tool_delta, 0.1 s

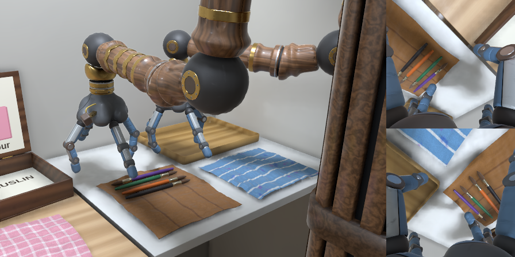R -36 431 1124, 0 100 0, -79 0 -61, 122, tips 0 -76 179, 144 0 159, 0 65 179, -145 0 159. L -215 430 987, 0 100 0, -79 0 -61, 124, tips 0 77 179, 145 0 158, 0 -67 179, -146 0 157. Camera 516, 1 32 95, 100 -3 0

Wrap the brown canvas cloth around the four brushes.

R497506504500500500482t500508500i502500499m500488500r498500499 L496494505500500500482t500492500i500500500m500512500r501500500
